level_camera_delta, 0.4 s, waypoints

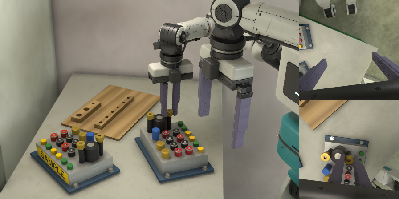R 69 776 1363, 0 100 0, 95 0 32, 24. L 155 551 909, 0 100 0, 40 0 -91, 128. Base. Camera 894, 0 47 88, 100 -1 0

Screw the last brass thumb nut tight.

R500499500499554500490 L500501500 B500500500
